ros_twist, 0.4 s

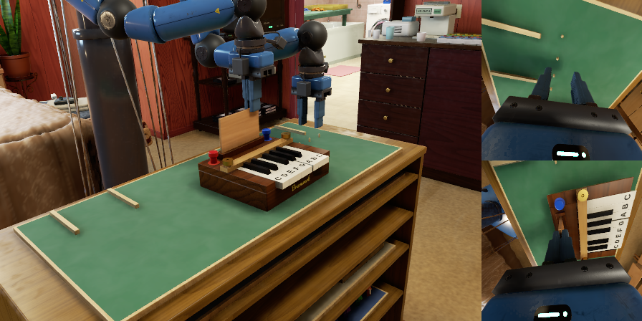R 476 226 166, -1 0 -100, 92 38 0, 4. L 420 428 77, 1 0 -100, 93 38 0, 40. Base. Camera 1330 -205 423, -84 39 -38, 44 90 -5

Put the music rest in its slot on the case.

right_twist: {linear: {x: 0.000, y: 0.000, z: -0.001}, angular: {x: -0.01, y: 0.01, z: 0.00}}
right_gripper: {position: 0.019}
left_twist: {linear: {x: 0.000, y: 0.000, z: 0.000}, angular: {x: 0.00, y: 0.00, z: 0.00}}
left_gripper: {position: 0.040}
cmd_vel: {linear: {x: 0.000, y: 0.000}, angular: {z: 0.000}}
